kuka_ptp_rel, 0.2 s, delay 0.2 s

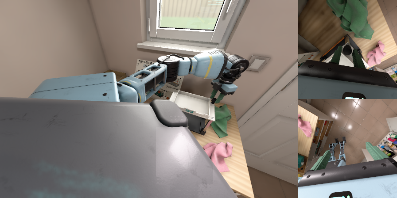R joints 150 58 -88 112 -55 113 -118, 351 -289 458, 1 1 -100, 0 -100 -1, 110. L joints 108 42 -85 61 -93 92 -168, 615 374 192, 1 -1 -100, -13 -99 0, 33. Torso joints 459. Base. Head 72 42. Camera 107 80 583, 23 71 -67, 95 -31 0

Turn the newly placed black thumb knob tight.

R: PTP_REL {A1 -0.24, A2 0.06, A3 -0.13, A4 0.18, A5 -0.10, A6 -0.19, A7 0.01}
L: PTP_REL {A1 0.40, A2 0.16, A3 -1.38, A4 0.16, A5 0.87, A6 -0.79, A7 23.49}
SET_torso({t1 1.3})
